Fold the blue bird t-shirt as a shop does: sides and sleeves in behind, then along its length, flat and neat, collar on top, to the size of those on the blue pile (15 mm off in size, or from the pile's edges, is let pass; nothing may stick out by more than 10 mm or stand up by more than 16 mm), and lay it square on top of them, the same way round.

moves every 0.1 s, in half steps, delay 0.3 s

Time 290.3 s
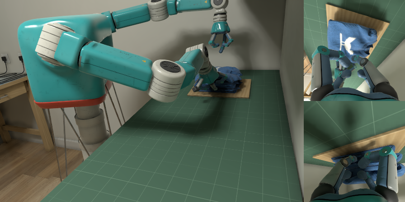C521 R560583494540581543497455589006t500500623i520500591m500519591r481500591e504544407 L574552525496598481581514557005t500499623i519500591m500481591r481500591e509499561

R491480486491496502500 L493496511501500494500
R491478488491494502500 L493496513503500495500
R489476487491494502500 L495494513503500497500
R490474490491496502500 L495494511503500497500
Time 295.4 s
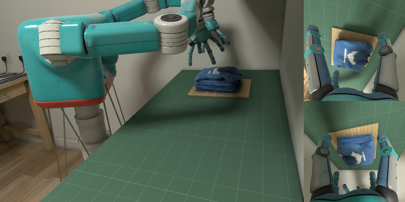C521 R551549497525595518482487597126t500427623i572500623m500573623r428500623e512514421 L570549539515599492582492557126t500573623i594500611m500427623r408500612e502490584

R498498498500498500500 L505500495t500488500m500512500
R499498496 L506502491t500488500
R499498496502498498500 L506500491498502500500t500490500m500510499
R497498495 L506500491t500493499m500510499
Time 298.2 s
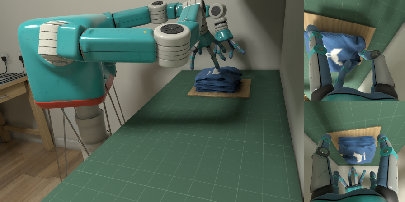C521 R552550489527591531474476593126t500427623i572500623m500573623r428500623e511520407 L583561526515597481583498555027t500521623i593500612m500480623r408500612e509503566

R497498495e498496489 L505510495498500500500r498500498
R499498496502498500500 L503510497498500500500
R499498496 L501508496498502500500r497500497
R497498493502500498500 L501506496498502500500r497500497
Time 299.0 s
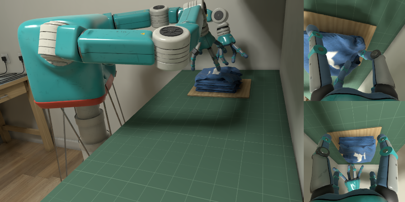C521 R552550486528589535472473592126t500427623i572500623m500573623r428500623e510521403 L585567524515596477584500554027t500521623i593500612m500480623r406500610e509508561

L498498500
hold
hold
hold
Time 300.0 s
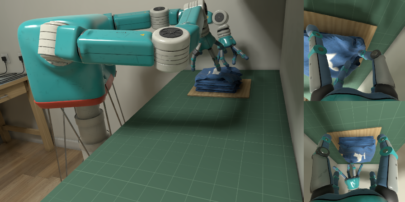C521 R552550486527589536471472591126t500427623i572500623m500573623r428500623e510522402 L586568523515596476584500554027t500521623i593500611m500480623r406500611e509510560

L498508498
L498508500
L498508500
L498506500
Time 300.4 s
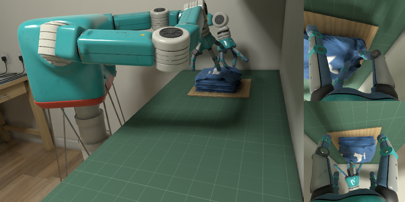C521 R552550486527589536471472591126t500427623i572500623m500573623r428500623e510522402 L586571523515596476584500554027t500521623i593500611m500480623r406500611e509511560

L498506498
L500506498
L500506500
L498502500498500500500
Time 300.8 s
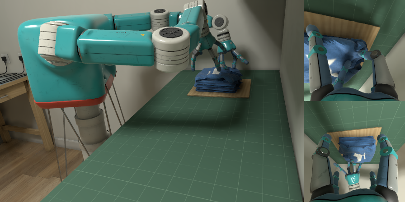C521 R552550486527589536471472591126t500427623i572500623m500573623r428500623e510522402 L586573523516596476584500554027t500521623i593500611m500480623r406500611e509512560

hold
hold
hold
L498498500t500499500m500502500
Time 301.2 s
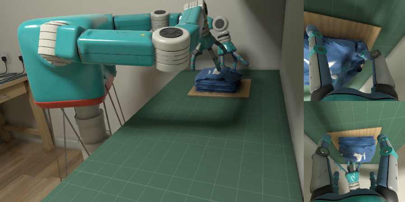C521 R552550486527589536471472591126t500427623i572500623m500573623r428500623e510522402 L586575523516596476584500554027t500521623i593500611m500480623r406500611e509513559

Lt500492497i503500498m500512495r498500498
Lt500480489i501500499m500529482r501500500
Lt500471479i498500502m500539466r503500502
Lt500476482i495500504m500532471r505500504
Lt500480485i495500504m500526476r504500503
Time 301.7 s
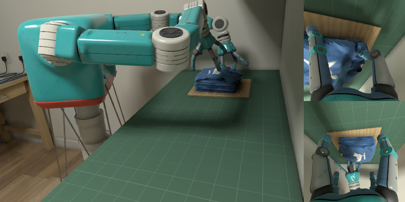C521 R552550486527589536471472591126t500427623i572500623m500573623r428500623e510522402 L586575523516596476584500554023t500519622i593500611m500482623r406500611e509513559

Li495500504r503500502
Li495500504m500527476
Lt500479483i495500504m500528474
Lt500477482i497500502m500529473r499500499
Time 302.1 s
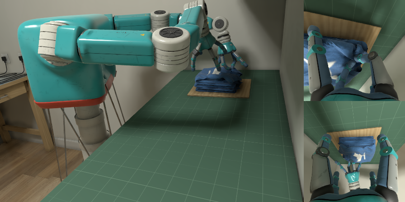C521 R552550486527589536471472591126t500427623i572500623m500573623r428500623e510522402 L586575523516596476584500554000t500508617i590500613m500496616r413500616e509513559

Lt500476482i498500501m500529473
Lt500475481m500529472
Li498500501m500530471r497500498
Lt500475479i496500502m500531469
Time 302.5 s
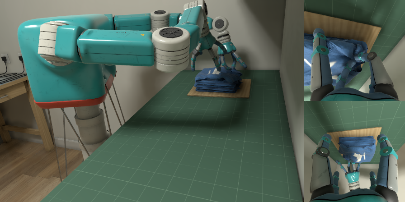C521 R552550486527589536471472591126t500427623i572500623m500573623r428500623e510522402 L586575523516596476584500554000t500508620i585500618m500496617r418500620e509513559

hold
Lt500475478i496500502
Li496500502m500532467
Li496500502
L498496500
L496492499498502500500i497500501
L496488499496502499500
L496484501494504499500i498500501
L496484501493504496500
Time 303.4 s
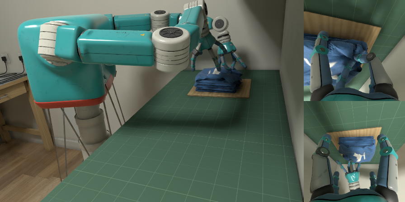C521 R552550486527589536471472591126t500427623i572500623m500573623r428500623e510522402 L586575523516596476584500554000t500508620i578500621m500496618r418500619e509513559

L494484499491506496500
L492482500490506498500
L492482498490508498500
L494482499489508495500
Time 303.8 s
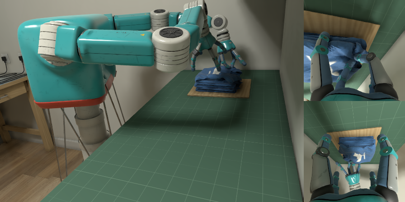C521 R552550486527589536471472591126t500427623i572500623m500573623r428500623e510522402 L585573522516594471585501552000t500508620i576500622m500496618r418500619e509512564

L492482500487510495500
L490482500485510494500
L490482500485510494500
L490482500485512493500
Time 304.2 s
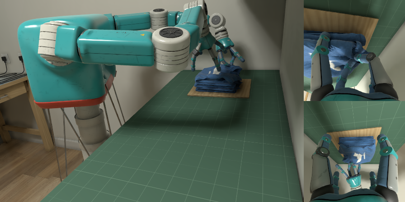C521 R552550486527589536471472591126t500427623i572500623m500573623r428500623e510522402 L584570522517592464588502548000t500508620i575500622m500496618r418500619e508511569

L488482499485512493500
L488484499485512493500
L488484499484514490500
L488486499484514490500
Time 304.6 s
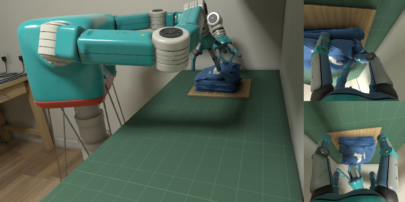C521 R552550486527589536471472591126t500427623i572500623m500573623r428500623e510522402 L582566522518586452592503539000t500508620i575500622m500496618r418500619e507512577

L490488500484514490500
L491488496484516490500
L493490496484516488500
L493492496484516488500
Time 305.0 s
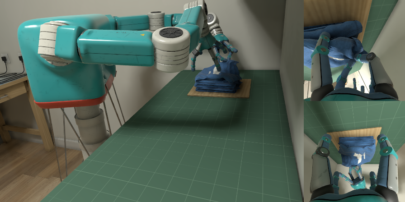C521 R552550486527589536471472591126t500427623i572500623m500573623r428500623e510522402 L580562522518578440595501530000t500508620i575500622m500496618r417500619e505514584

L495492497485516486500
L495494495485514486500
L495496495486514489500
L495496495488512489500
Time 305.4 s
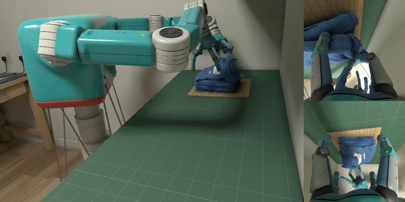C521 R552550486527589536471472591126t500427623i572500623m500573623r428500623e510522402 L579560521517569429598495519000t500508620i575500622m500496618r417500619e503519587

L497496497494508492500
hold
R498496500 L498496500500500500500
hold
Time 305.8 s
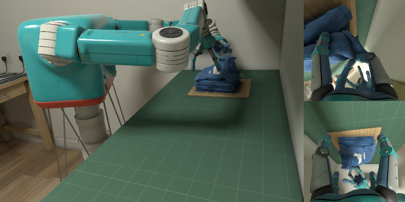C521 R552550486527589536471472591126t500427623i572500623m500573623r428500623e510522402 L578560520515560422599488510000t500508620i575500622m500496618r417500619e502523587

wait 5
L500500502
L500502502
L498504500
L498504500
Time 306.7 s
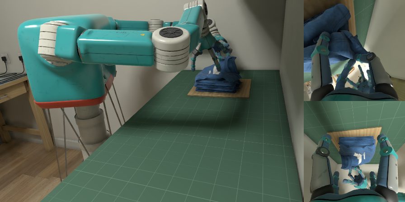C521 R552550486527589536471472591126t500427623i572500623m500573623r428500623e510522402 L578560519515559420599486508000t500508620i575500622m500496618r417500619e502524587

L498504500
L498504500
L498506500
L498506500
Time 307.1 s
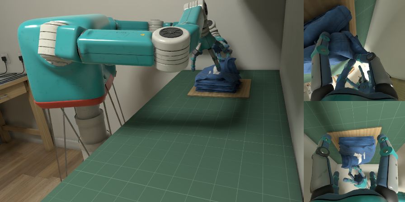C521 R552550486527589536471472591126t500427623i572500623m500573623r428500623e510522402 L578561520515559420599486508000t500508620i575500622m500496618r417500619e502524587

L498504500
L498504500
L498504500
L498496500
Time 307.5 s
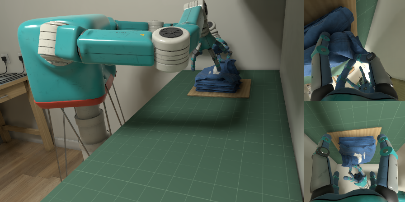C521 R552550486527589536471472591126t500427623i572500623m500573623r428500623e510522402 L578563520515559420599486508000t500508620i575500622m500496618r417500619e502525586

hold
hold
hold
hold
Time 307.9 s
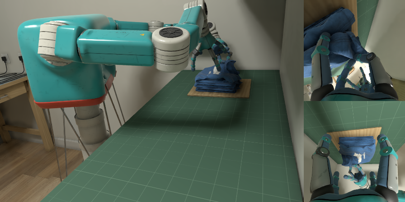C521 R552550486527589536471472591126t500427623i572500623m500573623r428500623e510522402 L578563520515559420599486508000t500508620i575500622m500496618r417500619e502526586

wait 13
L496498499
hold
L497500497
L495498495
L492498492
L492498492
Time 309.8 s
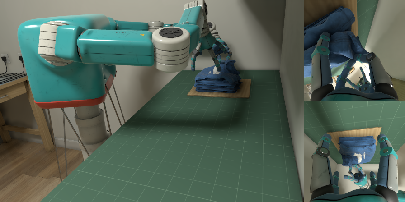C521 R552550486527589536471472591126t500427623i572500623m500573623r428500623e510522402 L578563520515559420599486508000t500508620i575500622m500496618r417500619e502526587

L492498492
L492498492
L492498492
L490498490
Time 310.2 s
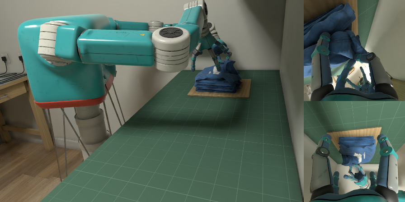C521 R552550486527589536471472591126t500427623i572500623m500573623r428500623e510522402 L577563518515559420599486508000t500508620i575500622m500496618r417500619e502526587

L490498491
L492498492
L492498490
L490498490
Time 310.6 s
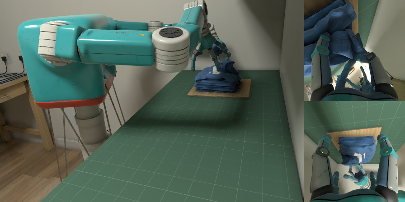C521 R552550486527589536471472591126t500427623i572500623m500573623r428500623e510522402 L576563516515559420599486508000t500508620i575500622m500496618r417500619e501526588

L492498492
L494498492
L494498492
hold
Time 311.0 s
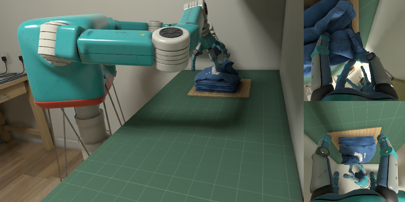C521 R552550486527589536471472591126t500427623i572500623m500573623r428500623e510522402 L574563515515559421599486508000t500508620i575500622m500496618r417500619e501526589

hold
hold
hold
hold
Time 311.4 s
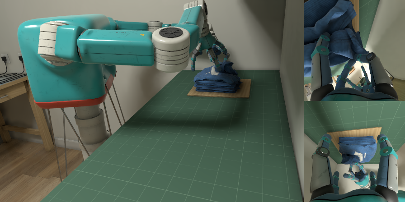C521 R552550486527589536471472591126t500427623i572500623m500573623r428500623e510522402 L573563514515559421599486508000t500508620i575500622m500496618r417500619e501526589

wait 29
L498490500
L500484500498500502500
L502480500
L504482501
L503488503504498499500
L503496503508498500500
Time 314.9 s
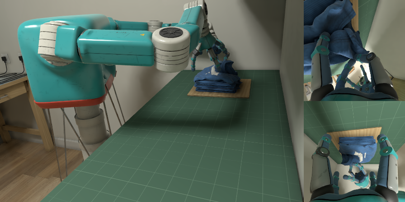C521 R552550486527589536471472591126t500427623i572500623m500573623r428500623e510522402 L573562514514559420599487508000t500508620i575500622m500496618r417500619e501525589

L507500504515498499500
L509502504519496498500
L509500506520494501500
L508502508520494502500
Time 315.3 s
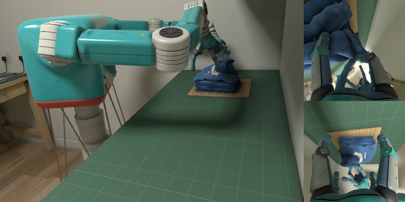C521 R552550486527589536471472591126t500427623i572500623m500573623r428500623e510522402 L575561514515562423599487509000t500508620i575500622m500496618r417500619e502523588

L509504506518494502500
L509504504518494504500
L509506506518494504500
L509506506518494504500
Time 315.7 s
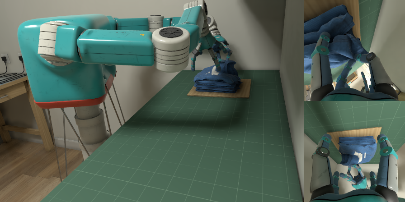C521 R552550486527589536471472591126t500427623i572500623m500573623r428500623e510522402 L577562516517571432598486510000t500508620i575500622m500496618r417500619e504518586

L511506507516494504500
L511506507516494504500
L509508506515492506500
L509508506515490506500
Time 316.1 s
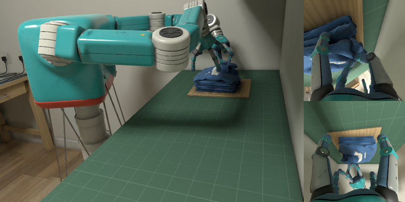C521 R552550486527589536471472591126t500427623i572500623m500573623r428500623e510522402 L579564517518580443598488513000t500508620i575500622m500496618r417500619e506514581

L507508506515488506500
L507508504513488505500
L507508506513488507500
L505508505511488507500
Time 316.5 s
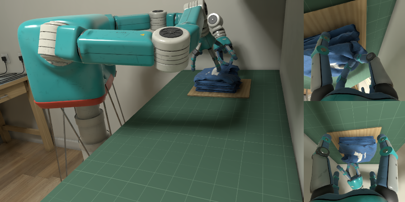C521 R552550486527589536471472591126t500427623i572500623m500573623r428500623e510522402 L582567519517588455598490518000t500508620i575500622m500496618r417500619e507513574

L505506505509488506500
L505506505507488506500
L505506505507486506500
L503506505507484506500
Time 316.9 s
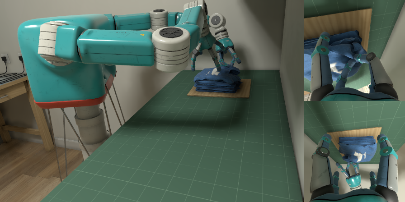C521 R552550486527589536471472591126t500427623i572500623m500573623r428500623e510522402 L584570520516592465596493527000t500508620i575500622m500496618r417500619e509512568

L502504502505484505500
L503502503503486505500
L503504505503488505500
L501504504501490504500
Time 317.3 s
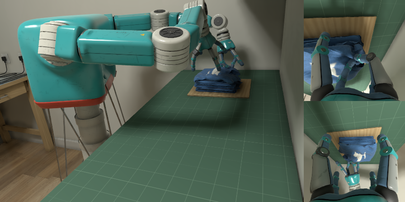C521 R552550486527589536471472591126t500427623i572500623m500573623r428500623e510522402 L585572521515595471593496537000t500508620i575500622m500496618r417500619e509512563

L500500502500492502500
L498498500500496500500
L498496500
hold
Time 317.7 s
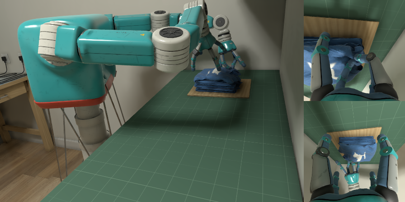C521 R552550486527589536471472591126t500427623i572500623m500573623r428500623e510522402 L586574522514595474589499545000t500508620i575500622m500496618r417500619e509514558

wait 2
L498496500t500475479m500531468
L498494500t500482486i505500497m500524479r496500497
L496492499t500496497i514500492m500505496r493500495
L496490499t500512502i515500491m500485504r488500491
L498490502t500510503m500486505
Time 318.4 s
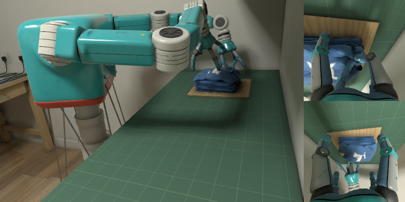C521 R552550486527589536471472591126t500427623i572500623m500573623r428500623e510522402 L586574522514595474589499546000t500508620i575500622m500496618r417500619e509513558

L498488502t500518503i511500492m500477505
L495482503t500507502m500490503r495500495
L495478505t500506501m500492501
L494474507t500502500
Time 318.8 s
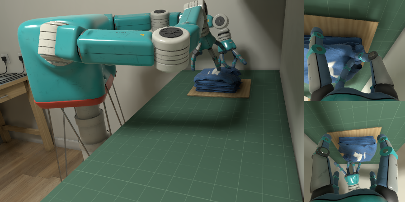C521 R552550486527589536471472591126t500427623i572500623m500573623r428500623e510522402 L586572522514595474589499546013t500515621i589500614m500488621r409500613e509513559

L492470506502500502500t500503500m500496500r498500498
L492468508503500505500r498500498
L492468508505500507500t500502500r498500498
L490470510505500507500t500503500m500497500
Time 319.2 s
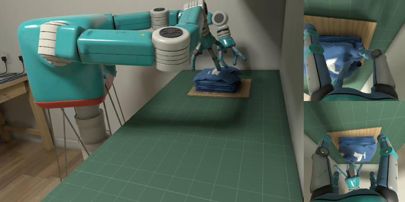C521 R552550486527589536471472591126t500427623i572500623m500573623r428500623e510522402 L585568523515595474589499546034t500524624i596500609m500476623r407500611e509510562

L488474509503500507500t500511500m500489500r498500498
L485478511503500507500m500490500r498500498
L485478511503500507500r498500498
L483480511503500507500r498500498
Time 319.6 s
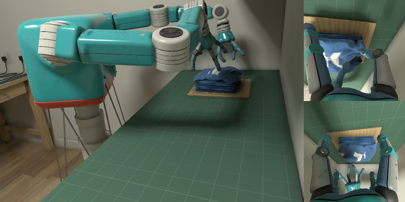C521 R552550486527589536471472591126t500427623i572500623m500573623r428500623e510522402 L584563525511597476589501545039t500526623i596500609m500474623r408500612e509506561

L481484512505500507500
L478488516505500507500r496500497
L476490515503500507500
L478492514503500505500
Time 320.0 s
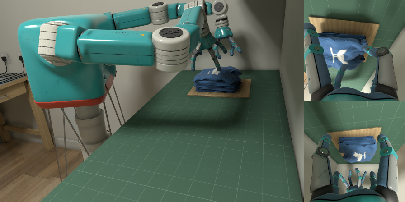C521 R552550486527589536471472591126t500427623i572500623m500573623r428500623e510522402 L580558527505598479589505545059t500537623i596500609m500464624r410500614e509504563

L486494509r497500497
L493496503502500502500r497500497
hold
Lr498500498
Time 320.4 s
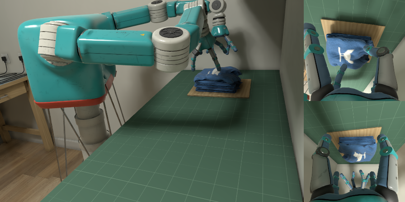C521 R552550486527589536471472591126t500427623i572500623m500573623r428500623e510522402 L576557530501598481589508546060t500537623i596500609m500463624r407500612e508501568

Lt500495500m500505500r497500497
R498496502 L500498498498498498500t500494500m500506500
R499496504498502502500 L503500497
R499496506496502501500 L503500497498496498500t500494500m500506500
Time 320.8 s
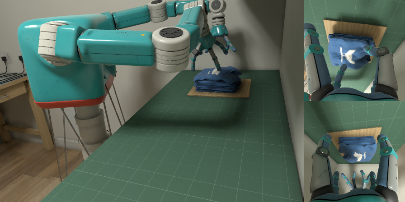C521 R552550486527589536471472591126t500427623i572500623m500573623r428500623e510522402 L575556531499598482589509546060t500537623i596500609m500463624r407500612e508501568

R499494506496502501500 L501500496497494497500t500494500m500506500
R501494506496502501500 L503500497497494497500t500494500m500506500
R500494508496502501500 L503500495497494495500t500494500m500506500
R498494508496502501500 L504502493497494495500t500494500m500506500
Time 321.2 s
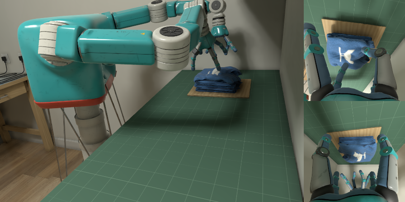C521 R552550487527590535472473592126t500427623i572500623m500573623r428500623e510521404 L576557530501598481588508547048t500531623i596500609m500469624r408500612e508502568

R498494508493502503500 L503502495497494497500t500494500m500506500
R500494508493502503500 L503502495497494497500t500494500m500506500
R500494508494504501500 L506500493497492495500t500494500m500506500
R498494508496504501500 L506500493497492495500t500494500m500506500
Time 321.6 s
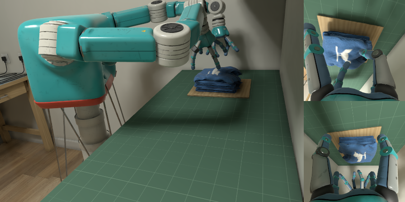C521 R552549488527591531474476593126t500427623i572500623m500573623r428500623e511519407 L577558529505598479586507551034t500523623i596500609m500476624r408500612e508502569

R500494508495502503500 L503500495497494495500t500494500m500506500
R501494506493502503500 L503502495497494495500t500494500m500506500
R498494508494502501500 L505502495497494495500t500494499m500507499
R498494508496502501500 L505500495497494497500t500498499m500503499
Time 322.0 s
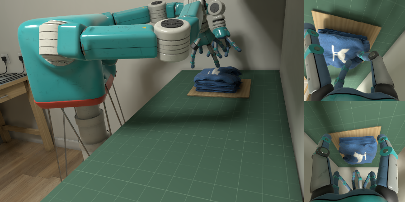C521 R552549490526593526476480595126t500427623i572500623m500573623r428500623e512517411 L579558528508597477583506556020t500516624i596500609m500482624r408500612e508502570

R500494508496502501500 L504500493497494497500t500491495i499500501m500514492r497500498
R500496508496502501500 L503500495497494495500t500499500i500500499m500503500r496500496
R499496506496502501500 L503500497499494496500t500492496i499500501m500512494r498500498
R499494504496502501500 L503500497498496498500t500486490i497500503m500520485r501500501
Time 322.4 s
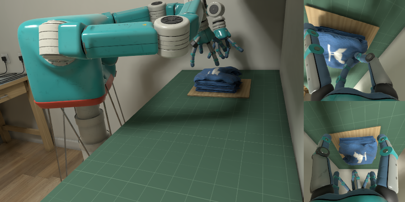C521 R553548491525594522478483596126t500427623i572500623m500573623r428500623e512515415 L580559527512596475580505559007t500509623i596500609m500489623r408500612e508503571

R499494504498502502500 L501500494498498498500t500502501i501500499m500498501r498500499
L498498498498498498500t500501501i500500499m500500501r501500501
Li499500501m500499501r502500501
L498498500t500496498i496500503m500505497r502500502
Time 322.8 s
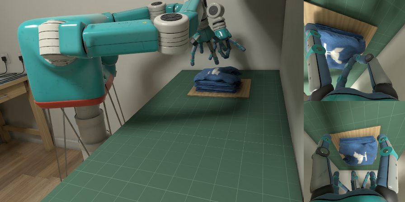C521 R553548493524595518480487597126t500427623i572500623m500573623r428500623e512514418 L581560525516595474578504562000t500505621i594500610m500496620r405500610e508503571

R498498500 Lt500501501i502500498m500497502r497500497
Lr494500495
L501498496r497500497
L506502493r497500497
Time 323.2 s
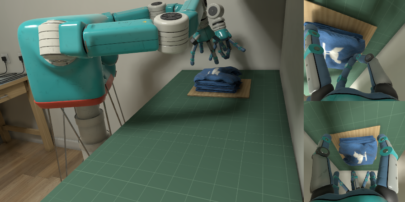C521 R553548493523596518480487597126t500427623i572500623m500573623r428500623e512513419 L582560525517595474577504563000t500506622i593500611m500495621r409500613e508503572

L508506492500502500500r497500498
L510510492
L508512492500502500500
L506512493
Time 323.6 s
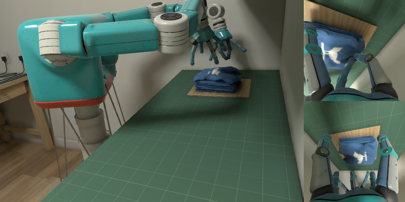C521 R553548493524596518480487597126t500427623i572500623m500573623r428500623e512514419 L582561525517595474577504563002t500508623i595500609m500492623r406500611e508504570

L505512495500502498500
L503514497
L500514498502502500500
L500512500
